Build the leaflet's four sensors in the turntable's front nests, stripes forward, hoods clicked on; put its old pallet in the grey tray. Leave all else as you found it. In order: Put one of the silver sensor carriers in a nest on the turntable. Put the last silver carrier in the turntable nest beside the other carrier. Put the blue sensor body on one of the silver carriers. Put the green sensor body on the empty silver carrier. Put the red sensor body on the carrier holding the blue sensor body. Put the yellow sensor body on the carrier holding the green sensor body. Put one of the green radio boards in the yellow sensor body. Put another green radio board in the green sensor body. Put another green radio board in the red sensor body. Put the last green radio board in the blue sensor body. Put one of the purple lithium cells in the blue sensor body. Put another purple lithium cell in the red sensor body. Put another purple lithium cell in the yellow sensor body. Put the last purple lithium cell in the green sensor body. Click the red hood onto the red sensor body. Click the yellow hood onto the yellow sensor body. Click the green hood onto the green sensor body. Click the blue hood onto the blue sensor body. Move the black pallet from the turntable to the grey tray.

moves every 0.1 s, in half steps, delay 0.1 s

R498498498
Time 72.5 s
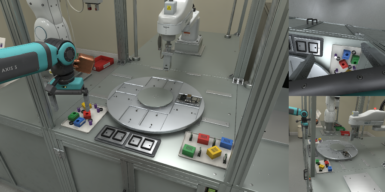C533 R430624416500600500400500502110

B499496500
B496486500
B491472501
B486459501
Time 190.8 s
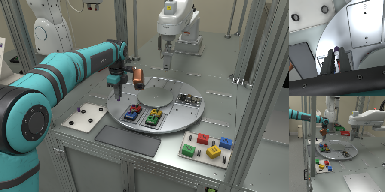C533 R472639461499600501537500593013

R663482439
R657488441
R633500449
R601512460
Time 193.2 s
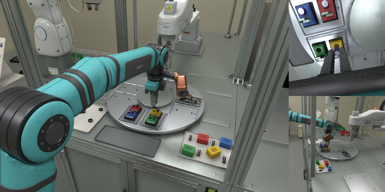C533 R511640447500600500538500593013

R500514498
R500514498
R498514498
R498514498
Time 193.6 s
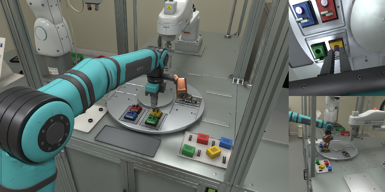C533 R511642447500600500538500593013

R498512498
R498512498
R498514498
R498514498
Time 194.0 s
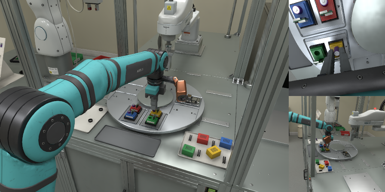C533 R511644447500600500538500593013

R498516498
R498514498
R498512498
hold
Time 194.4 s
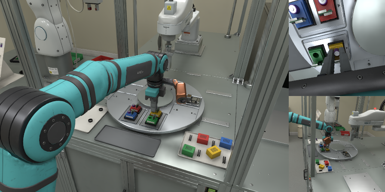C533 R511647447500600500538500593013

hold
hold
R498500498500500500510
R498500498500500500509
hold
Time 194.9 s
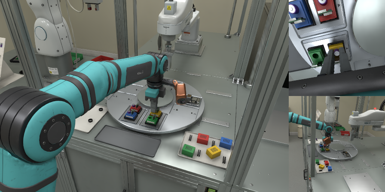C533 R511648447500600501538500593013

hold
R498484498
R494458500
R474438505
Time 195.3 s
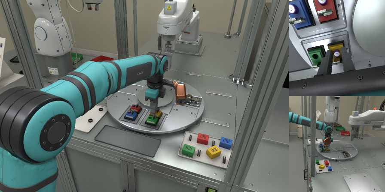C533 R511648447500600500538500593022

R432432511
R390448520
R359474527
R343498529500500500506
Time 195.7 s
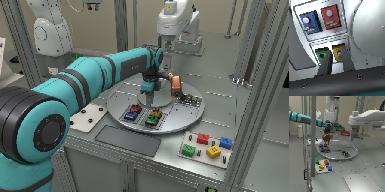C533 R503640448500600500538500593022

R337514531
R335520531
R335520531
R333522530
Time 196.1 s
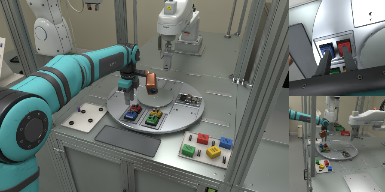C533 R480640453500600500538500593028

R333522530
R333522532
R333522532
R335524531
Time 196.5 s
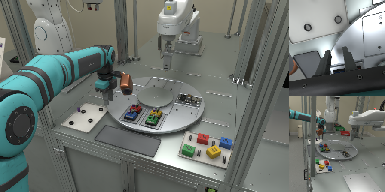C533 R455644458501600500538499593028

R335524529
R349522527500498500500
R372518523
R406512518
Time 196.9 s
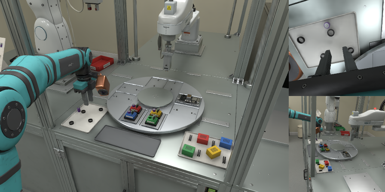C533 R430648463501600500538500593028

R444508511500500502500
R474502505
hold
hold
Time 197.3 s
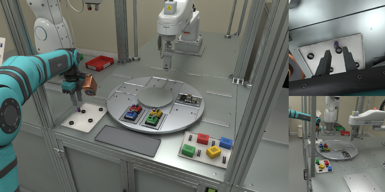C533 R418650465501600500537500593028

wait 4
R502498498
hold
hold
hold
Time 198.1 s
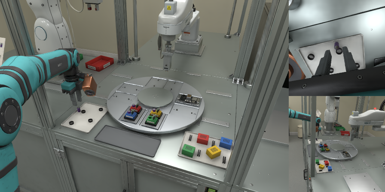C533 R418650465500600500537500593028

R500518498
R500538498
R500548498
R500546498
R500530498
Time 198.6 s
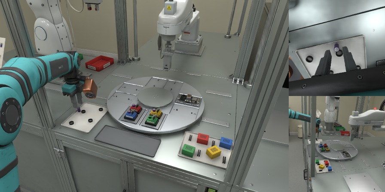C533 R418654465500600500537500593028

hold
hold
R500500498500500500472
hold
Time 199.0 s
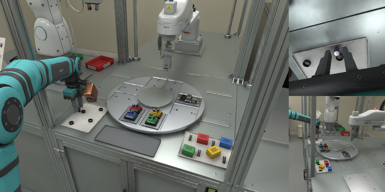C533 R418658465500600500537500593028

hold
hold
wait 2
R502478498
R506456498
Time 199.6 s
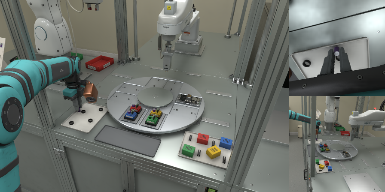C533 R418658465500600500537500593013

R526424489
R552404479
R591410466
R625430453
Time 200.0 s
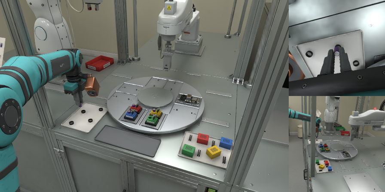C533 R422648464500600500537500593013

R651456445
R663472441
R667480439
R667484439
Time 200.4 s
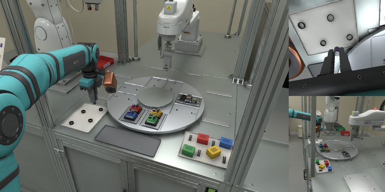C533 R444641456499600500537500593013

R667482437
R667482437
R669484436
R669484436
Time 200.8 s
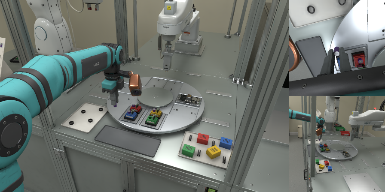C533 R470638447499600500537500593013

R667486439
R661490441
R635502449
R605514460
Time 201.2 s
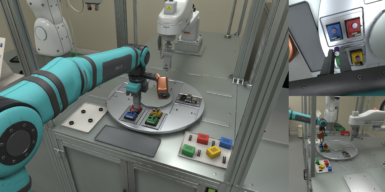C533 R495637438499600500537500593013

R563516475
hold
R512504494
hold
